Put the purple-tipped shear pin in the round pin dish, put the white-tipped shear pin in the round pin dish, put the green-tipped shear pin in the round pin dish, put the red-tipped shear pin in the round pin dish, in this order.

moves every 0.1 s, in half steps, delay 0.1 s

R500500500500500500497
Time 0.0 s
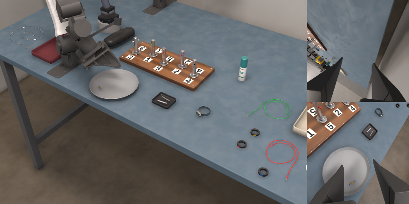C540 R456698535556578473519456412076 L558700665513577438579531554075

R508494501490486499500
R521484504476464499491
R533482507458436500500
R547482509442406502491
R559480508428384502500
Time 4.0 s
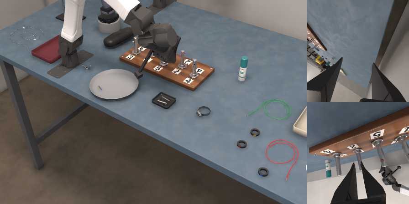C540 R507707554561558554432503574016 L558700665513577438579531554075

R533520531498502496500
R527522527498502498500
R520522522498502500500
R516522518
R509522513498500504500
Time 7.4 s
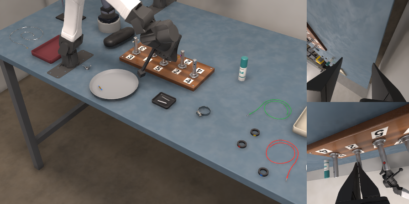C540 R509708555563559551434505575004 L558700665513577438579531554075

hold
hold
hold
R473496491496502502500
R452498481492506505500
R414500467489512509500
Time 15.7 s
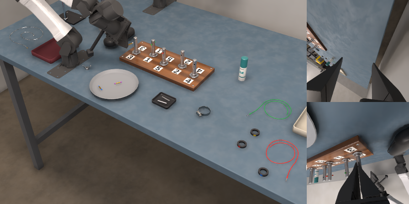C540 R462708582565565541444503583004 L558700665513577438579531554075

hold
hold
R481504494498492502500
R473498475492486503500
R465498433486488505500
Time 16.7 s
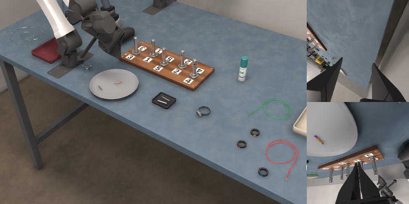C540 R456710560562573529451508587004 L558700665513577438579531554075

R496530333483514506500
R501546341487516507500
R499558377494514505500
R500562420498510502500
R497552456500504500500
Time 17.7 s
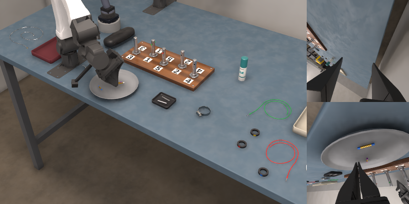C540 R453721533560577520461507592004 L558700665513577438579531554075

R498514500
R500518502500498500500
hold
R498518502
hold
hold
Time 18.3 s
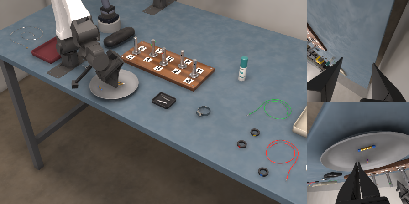C540 R453722533560577520461507592004 L558700665513577438579531554075

R500510500500498500512
hold
hold
hold
hold
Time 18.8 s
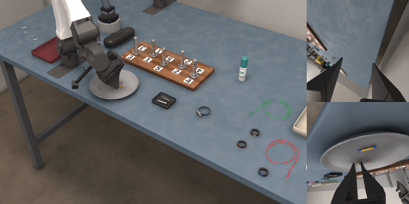C540 R453723533560577520461507592016 L558700665513577438579531554075

hold
R503480510504500500500
R512454523506498497500
R533428547507488491500
R556406573508476483500
R581402598509462475500
R595414621515452472500
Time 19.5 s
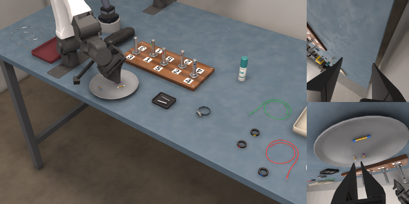C540 R457717537561576523456508589016 L558700665513577438579531554075

R603438636519446474500
R607454641522444476500
R607462639520446478500
R606470632518450482500
R599474618516460484500
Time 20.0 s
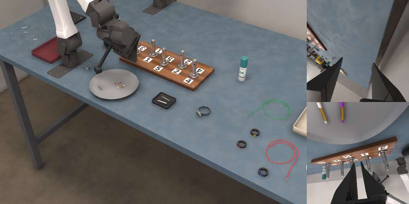C540 R472708559558567547431508572016 L558700665513577438579531554075

R587478603515472488500
R561490580512484495500
R536504557506492499500
R520508538504498502500
R513510525502500502500
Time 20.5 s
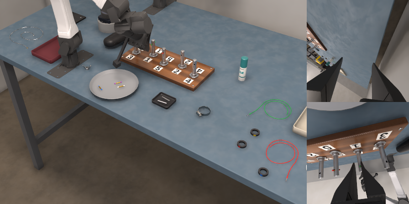C540 R483707575551562560420507560016 L558700665513577438579531554075

hold
R501512508500500504500
R498514504
hold
R500512502
R505512506500502504500
R511512511500504504500
R516510518
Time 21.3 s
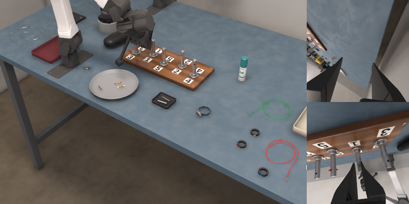C540 R484707577551561561420507560016 L558700665513577438579531554075

R518510522
R514512521
R510514515498502504500
hold
hold
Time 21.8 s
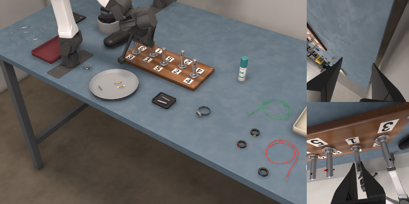C540 R486707580551561561420506560016 L558700665513577438579531554075

hold
hold
R498514500498502504494
hold
hold
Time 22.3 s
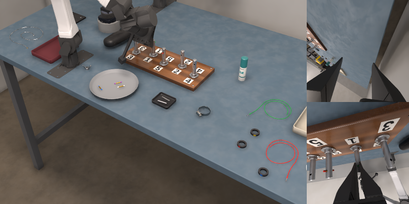C540 R487707581550561561420506560009 L558700665513577438579531554075

hold
R498514502498500502492
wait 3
R488510497
R479508494498500504508
R470510487499500506500
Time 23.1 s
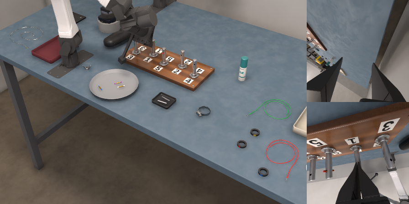C540 R486707581551561561420506560003 L558700665513577438579531554075

R466514481497502506500
R461516478497502508508
R459516474
R459516474497502510500
R461516476
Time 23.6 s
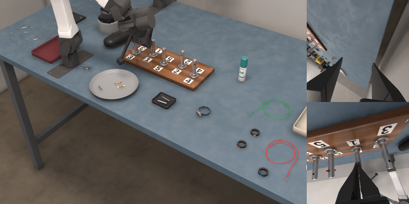C540 R485707578551561560421507560004 L558700665513577438579531554075

R473506473495502507500
R483496470494504503508
R491492475
hold
hold
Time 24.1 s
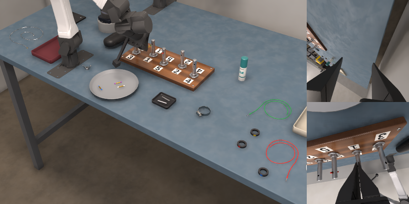C540 R482708574550563559421505562004 L558700665513577438579531554075

hold
R482498482492506503500
R457510472491512509500
R426516445487524513500
R395522423484534518500
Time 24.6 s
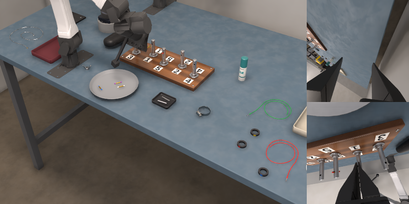C540 R481708573551564558422506563004 L558700665513577438579531554075

R371530403482544522500
R362532392478550524500
R361536388478552522500
R368546389478552520500
R383560398482546518500
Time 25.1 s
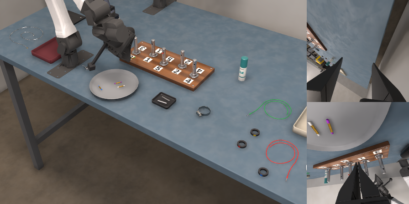C540 R463710555559572536442507581004 L558700665513577438579531554075

R404570414485540514500
R429572437489528511500
R453564459493516507500
R477550476496508502500
R493534491500502500500
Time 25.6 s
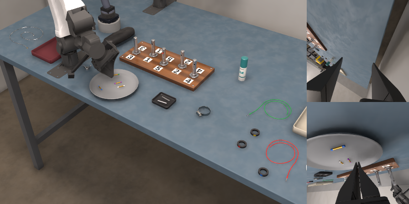C540 R448720544560578520460506592004 L558700665513577438579531554075

R500522496
hold
hold
hold
R500508502502498498513
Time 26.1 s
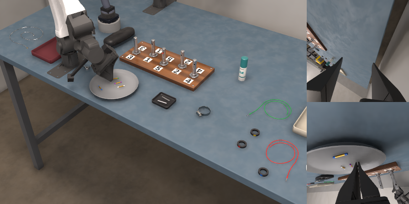C540 R448723543560578520461507592004 L558700665513577438579531554075

hold
hold
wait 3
R509482505
R521462508502496496500
R545444507497484490500
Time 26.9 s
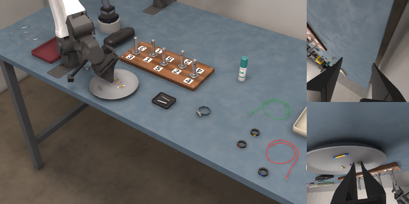C540 R448723543560578520461507592017 L558700665513577438579531554075

R569430507492470483500
R591426500485460475500
R599432500481452470500
R601444505481446468500
R600456512481442470500
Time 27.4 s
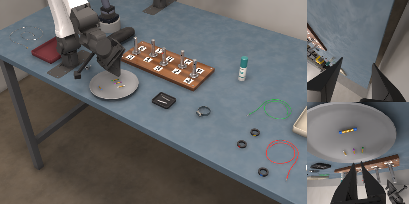C540 R457714543562575523450515585017 L558700665513577438579531554075

R602460515481440468500
R608462517480438464500
R613464520480438462500
R615466524480438460500
R620468528481438458500
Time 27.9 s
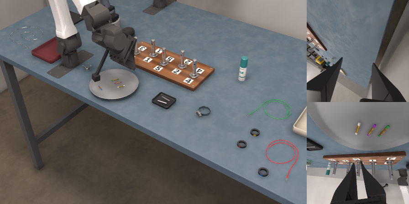C540 R471710546562569536430529566017 L558700665513577438579531554075

R622470531481438458500
R618472532484444459500
R610478535484452463500
R589492545489464475500
R566504555495476486500
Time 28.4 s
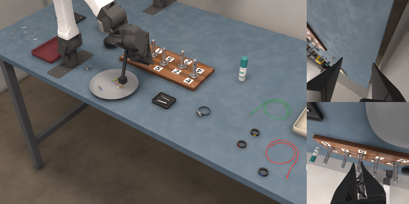C540 R488707550560563549420545540017 L558700665513577438579531554075

R546500553497486490500
R531488547499492492500
R519488532
R508492523500500496500
R502494516500500496500
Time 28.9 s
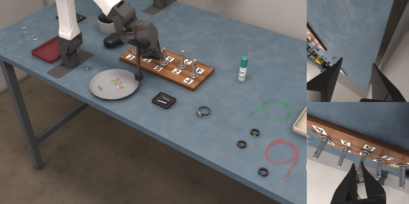C540 R496707559558560555419551529017 L558700665513577438579531554075

hold
hold
hold
R505494508498502496500
R507492511500504496500
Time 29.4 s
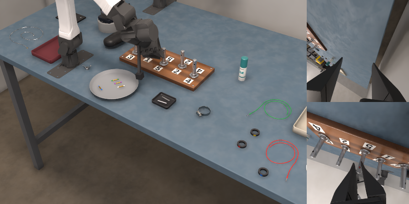C540 R496707560558560555420551530017 L558700665513577438579531554075

R508492519
R509490525
R507492523
R504492520498502498500
hold
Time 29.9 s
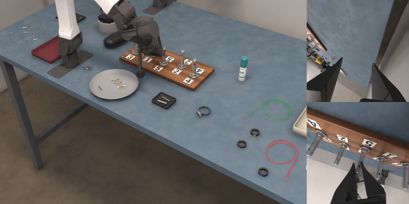C540 R497706564559559556420552530017 L558700665513577438579531554075

hold
hold
hold
R500496500496502498493
hold
hold
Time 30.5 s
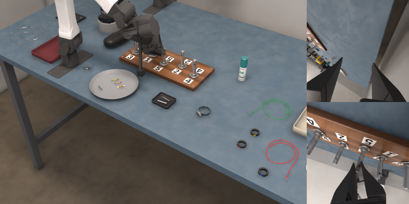C540 R498706565559559555420551531009 L558700665513577438579531554075

hold
R500496500498502496492
hold
hold
hold
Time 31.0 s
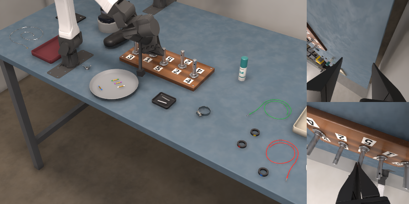C540 R497706565559559555420551531003 L558700665513577438579531554075

R493500495496500498500
R489502487496502500508
R492504477494502501500
R496504466492504501500
R496506460492504503500
R493506452
R493506452492504503500
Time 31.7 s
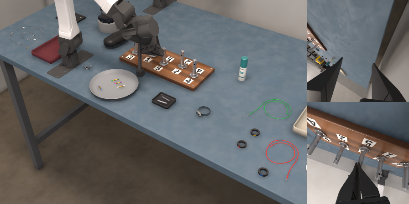C540 R497706562560559554420552531003 L558700665513577438579531554075

R495506456492502503508
R498506458492502501500
R499506454492506501500
R499506456
hold
